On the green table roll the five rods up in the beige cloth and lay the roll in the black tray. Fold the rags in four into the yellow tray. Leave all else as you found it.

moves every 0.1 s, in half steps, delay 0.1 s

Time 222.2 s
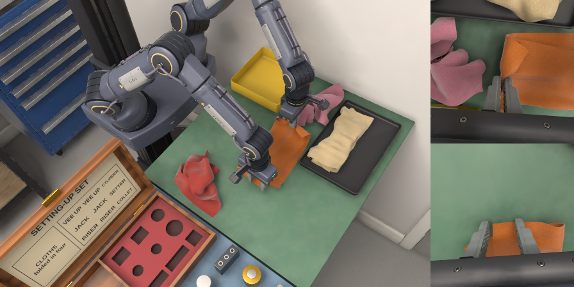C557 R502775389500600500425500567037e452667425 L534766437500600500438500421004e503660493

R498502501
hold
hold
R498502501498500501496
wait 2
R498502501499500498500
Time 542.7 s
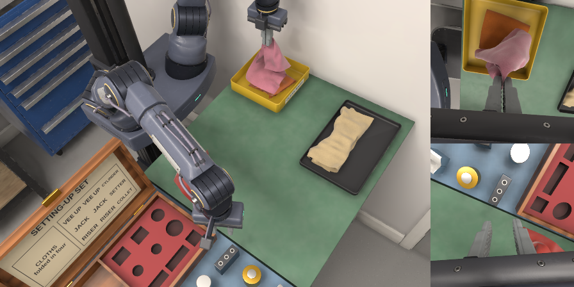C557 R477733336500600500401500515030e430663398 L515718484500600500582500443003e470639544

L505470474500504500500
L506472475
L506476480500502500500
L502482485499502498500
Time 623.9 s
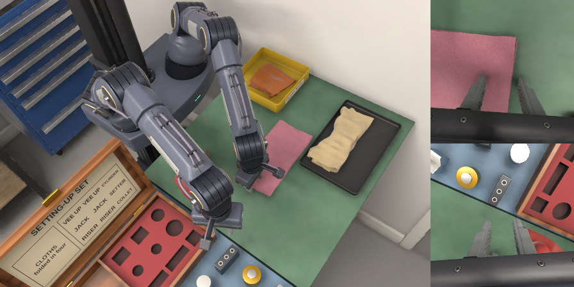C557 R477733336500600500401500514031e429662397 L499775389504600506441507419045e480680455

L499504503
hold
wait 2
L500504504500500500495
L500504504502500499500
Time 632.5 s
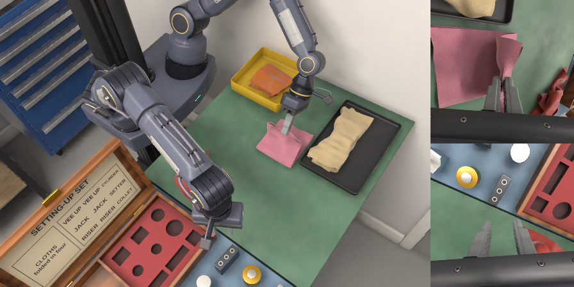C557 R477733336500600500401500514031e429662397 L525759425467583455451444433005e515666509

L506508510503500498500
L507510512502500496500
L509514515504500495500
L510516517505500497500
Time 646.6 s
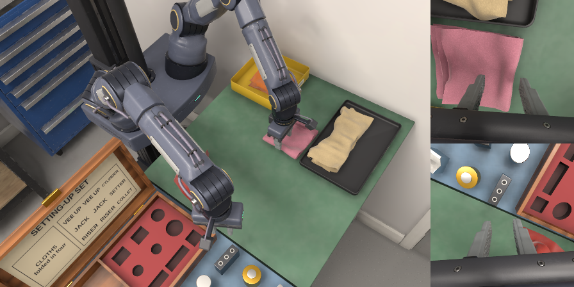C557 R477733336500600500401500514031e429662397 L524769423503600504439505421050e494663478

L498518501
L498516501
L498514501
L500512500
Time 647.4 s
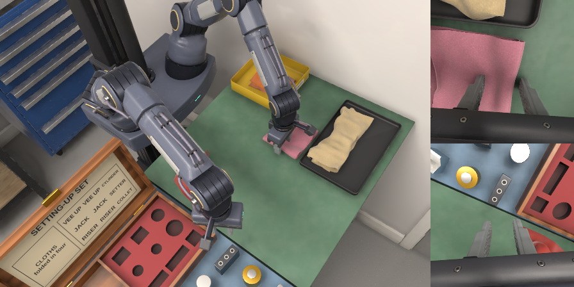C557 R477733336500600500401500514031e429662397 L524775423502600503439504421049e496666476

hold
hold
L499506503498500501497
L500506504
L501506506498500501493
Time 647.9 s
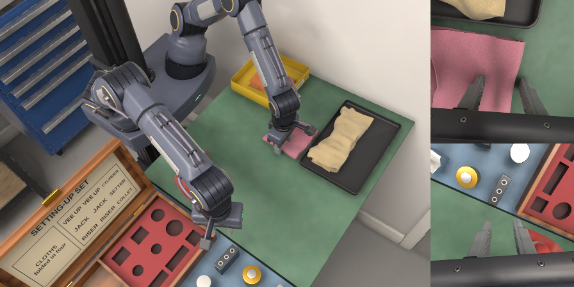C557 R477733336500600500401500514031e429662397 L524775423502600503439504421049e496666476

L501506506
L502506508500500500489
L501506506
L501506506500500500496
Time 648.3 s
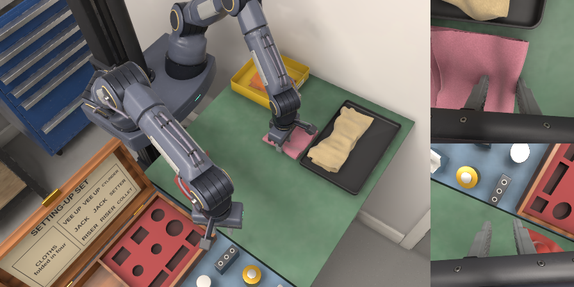C557 R477733336500600500401500514031e429662397 L525775424503600503439504421038e496666476

L502506508
L501506506500500500496
L502506508
L501506506502500499495
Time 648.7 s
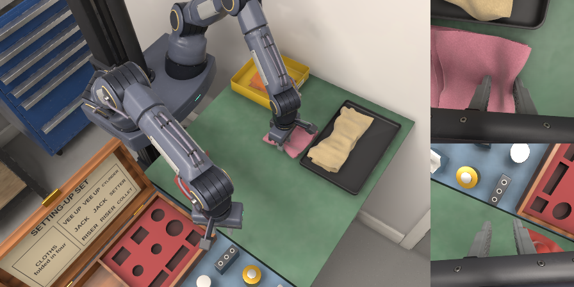C557 R477733336500600500401500514031e429662397 L525775424503600504439505421031e496666476

L502506508
L501506506502500499497
L502506508
L501506506502500499495
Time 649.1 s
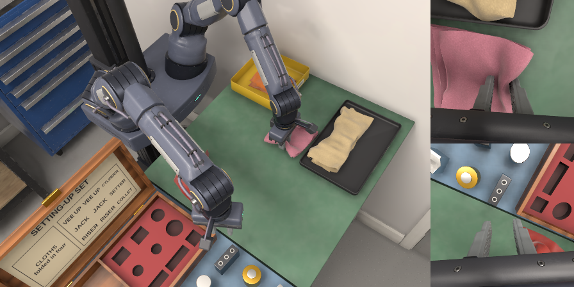C557 R477733336500600500401500514031e429662397 L526775425504600505440506421023e496666476

L502506508
L501506506500500500497
L502506508
L502506508500500500495
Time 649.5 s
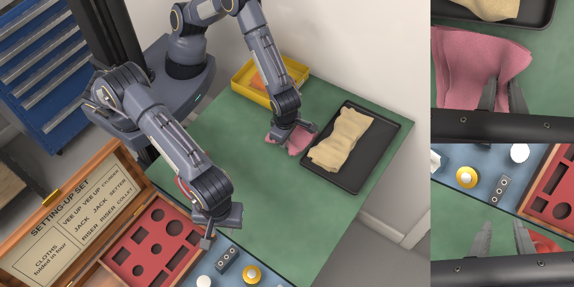C557 R477733336500600500401500514031e429662397 L526775426505600505440507421016e496666476

L502506508
L502506508500500500496
L503506510
L503506510500500500494
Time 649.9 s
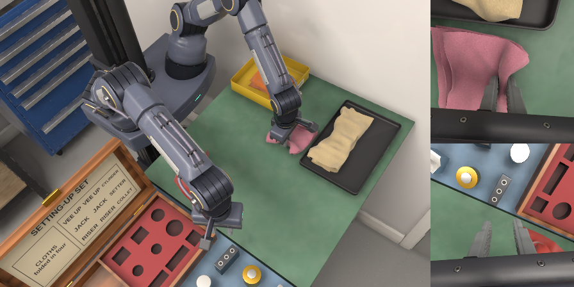C557 R477733336500600500401500514031e429662397 L527775426505600505440507421012e496666476

hold
L502506508
hold
hold
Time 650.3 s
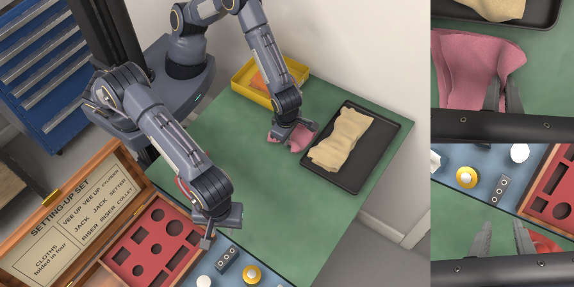C557 R477733336500600500401500514031e429662397 L527775427505600505440507421007e496665477

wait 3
L501502506
L501498506
L501492506503500498500
L500484504505500497500
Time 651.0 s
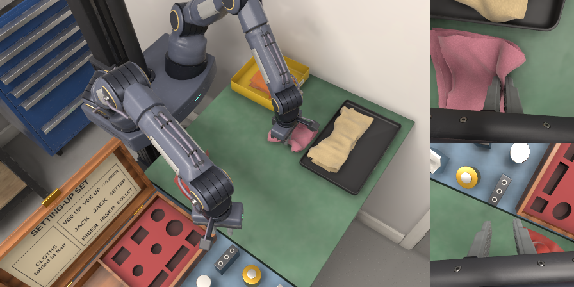C557 R477733336500600500401500514031e429662397 L527775427505600505440507421005e496665477

L500476504505500497500
L500474504504500495490
L503474505504500495500
L501474506507500496500
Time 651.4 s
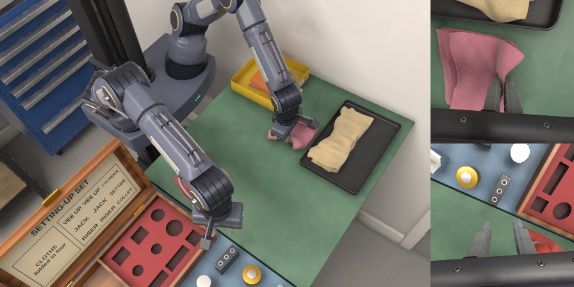C557 R477733336500600500401500514031e429662397 L528771428507599509440511421005e494664477

L504470507507500496500
L505470509506500494500
L507470512508500493500
L506470513509500495500
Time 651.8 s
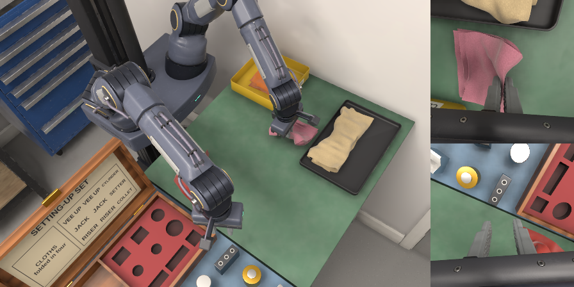C557 R477733336500600500401500514031e429662397 L529765429511598513441517421004e491661477

L507468512509500495500
L508468514508500493500
L508466514508500493500
L506466513508500493500
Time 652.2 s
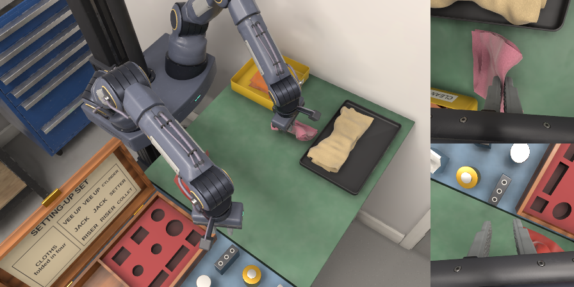C557 R477733336500600500401500514031e429662397 L531759431515597519441524423004e488659478

L504464514509500492500
L503462517509500492500
L503460517509500492500
L504458519510500494500
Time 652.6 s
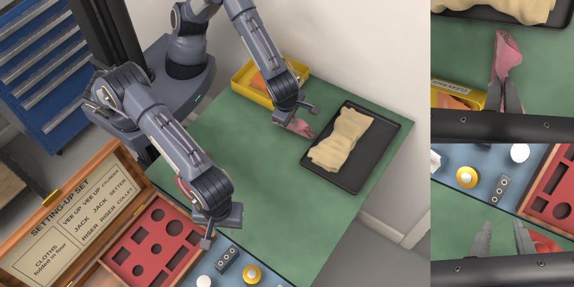C557 R477733336500600500401500514031e429662397 L531752434519595524443531424004e486657479

L501462518510500494500
L500464516508500493500
L501472513506500494500
L501482509505500497500
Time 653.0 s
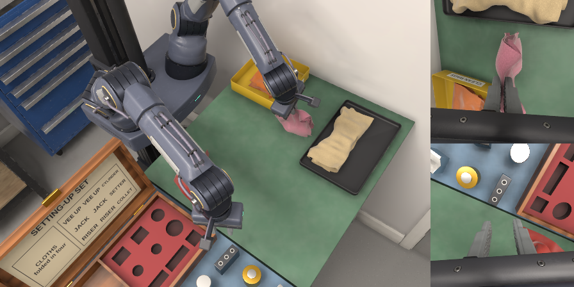C557 R477733336500600500401500514031e429662397 L532744437524592530444538426004e483654480

L501492506
hold
L499498503
hold
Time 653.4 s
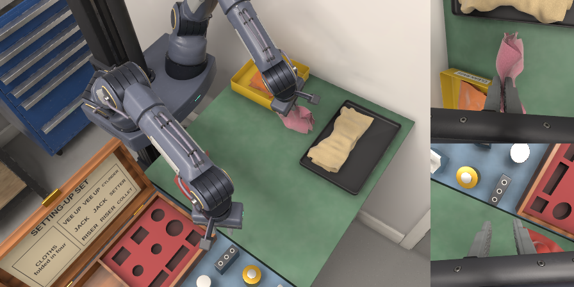C557 R477733336500600500401500514031e429662397 L533742438525591532445540427004e482654480

hold
hold
hold
hold
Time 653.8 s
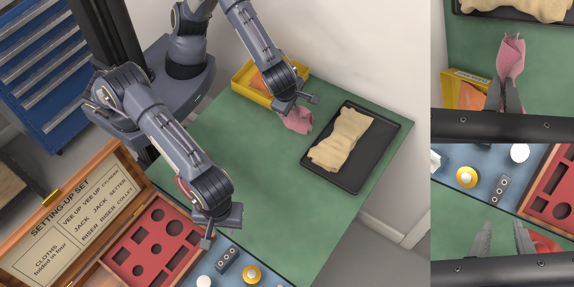C557 R477733336500600500401500514031e429662397 L532742438525591532445540427004e482654481

hold
hold
hold
hold
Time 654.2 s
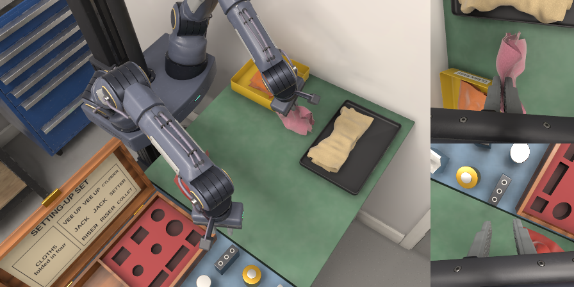C557 R477733336500600500401500514031e429662397 L532742438525591532445540427004e482654481

hold
hold
hold
hold
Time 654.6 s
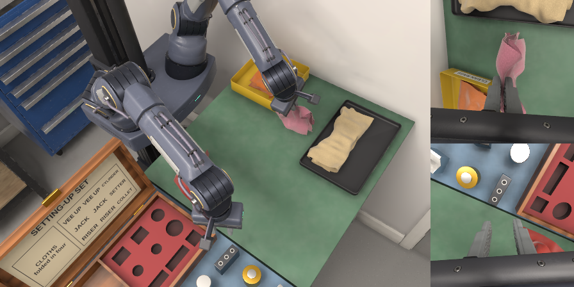C557 R477733336500600500401500514031e429662397 L532742438525591532445540427004e482654481

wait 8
L499494505
L498486508
L498476515
L498470520500498500500
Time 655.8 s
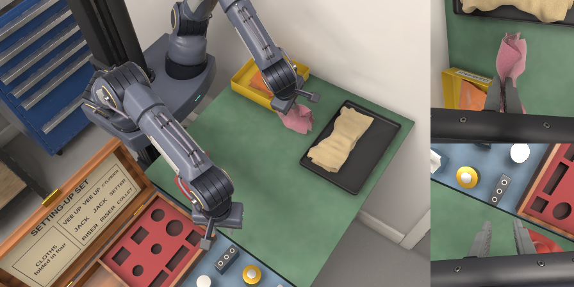C557 R477733336500600500401500514031e429662397 L532741439525592532445540427004e482653481

L497466525
L495470531503496501500
L493478539
L493486546500496500500
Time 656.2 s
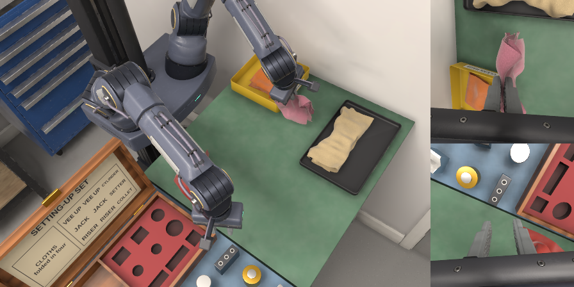C557 R477733336500600500401500514031e429662397 L532735444524591533446541426004e481650486

L489492551
L490496553500496500500
L488498554
L489498556500496500500
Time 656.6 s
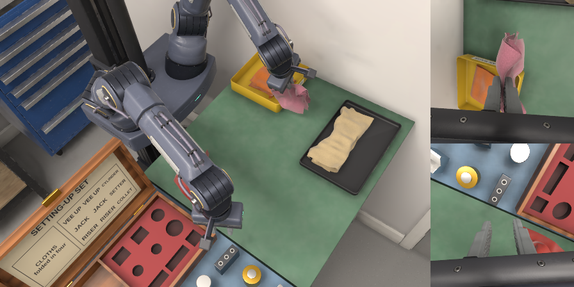C557 R477733336500600500401500514031e429662397 L530733454523591533448540425004e480646494

L488496554500496500500
L489498556
L488500554502496499500
L489500551
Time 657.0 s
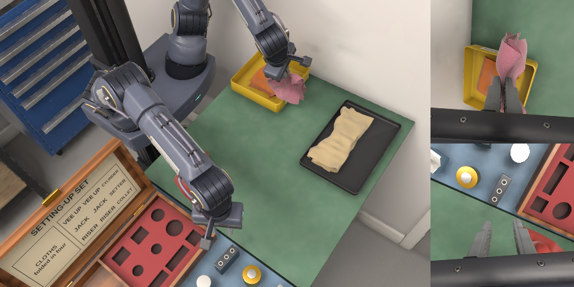C557 R477733336500600500401500514031e429662397 L528733465523592533449540424004e478642503

L491500550500496500500
L491502550
L491504550500496500500
L490504548
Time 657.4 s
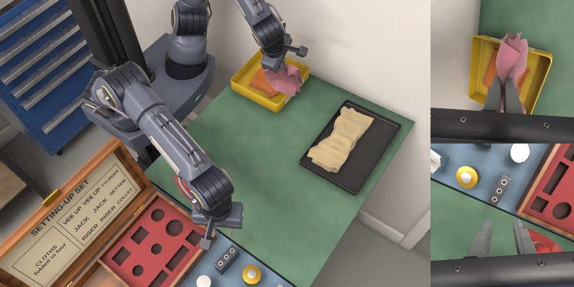C557 R477733336500600500401500514031e429663397 L526734475522592534451540423004e477640510

L490502548
L489502551500496500500
L491504550
L490506546
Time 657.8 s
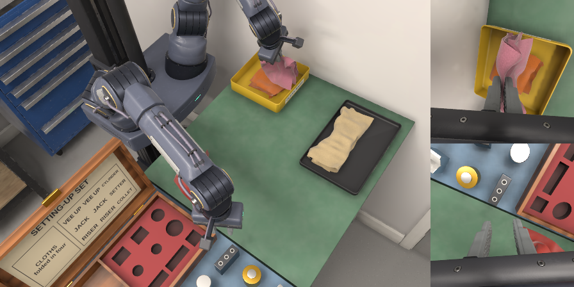C557 R477733336500600500401500514031e429663397 L524735484521592534453540421004e475638518

L491506543503498501500
L493508539
L496512533500498500500
L496514528
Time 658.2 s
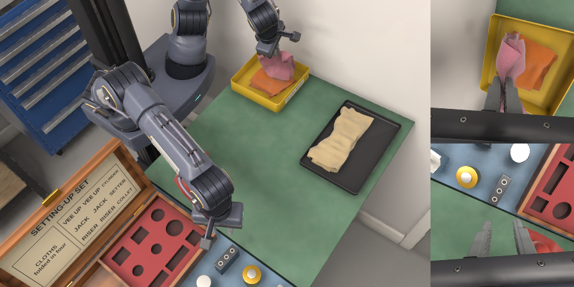C557 R477733336500600500401500514031e429663397 L523737493520591535454541421004e474638525

L496516524
L496514521
L499510517
L500506512
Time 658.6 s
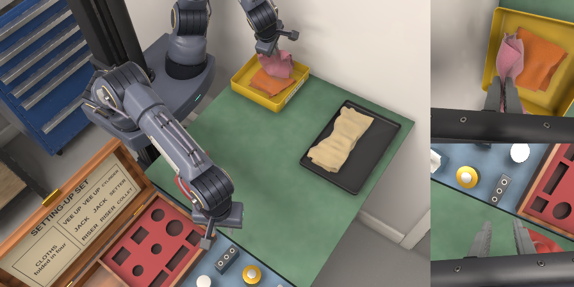C557 R477733336500600500401500514031e429663397 L523740497520591535454540421004e474638527

hold
L498500504
hold
hold
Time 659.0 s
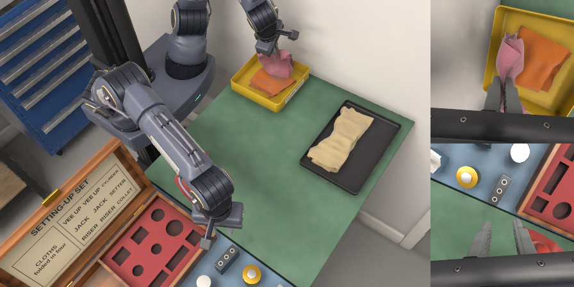C557 R477733336500600500401500514031e429663397 L523741498520591535454540421004e474638527

hold
hold
hold
hold
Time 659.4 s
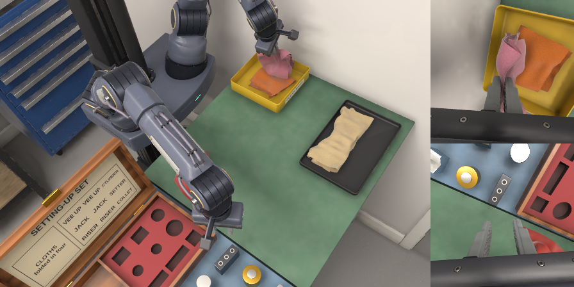C557 R477733336500600500401500514031e429663397 L523741498520591535454540421004e474638528

hold
hold
hold
hold
hold
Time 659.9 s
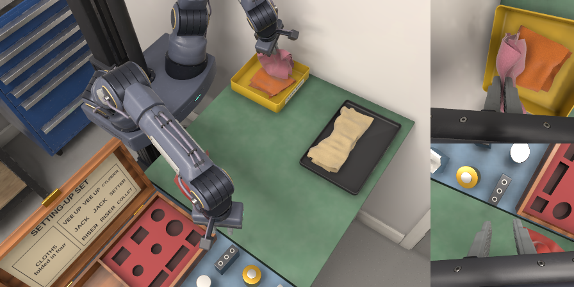C557 R477733336500600500401500514031e429663397 L523741498520591535454540421004e474638528

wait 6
L502500503502504499500
L504502507503508498500
L510504513504512495500
L515504517506518494500
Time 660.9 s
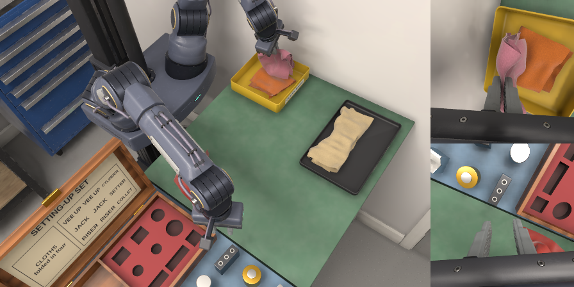C557 R477733336500600500401500514031e429663397 L523741499522591535452541423004e475638528

L516506518506520494500
L515506517507520496500
L511510514507516496500
L509514511505512497500
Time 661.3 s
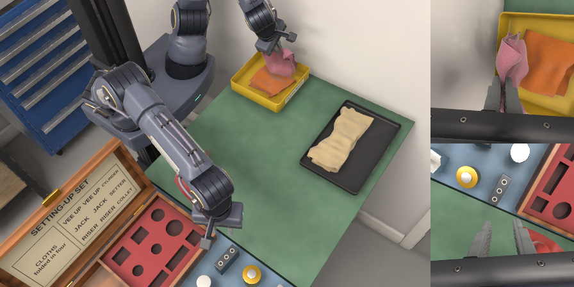C557 R477733336500600500401500514031e429663397 L527742502530588536443547432004e475638528

L504516507
L499518503
L496518500
L493516497
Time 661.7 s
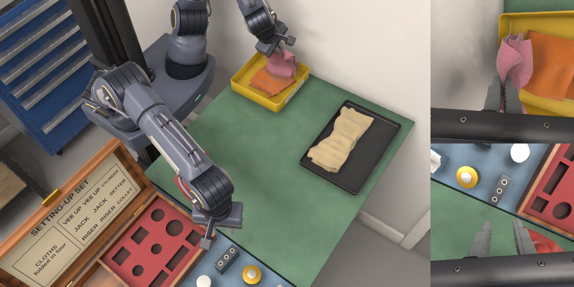C557 R477733336500600500401500514031e429663397 L528746503532588536441548435004e476638525

L492514495
L490512492
L489510490
L487508487
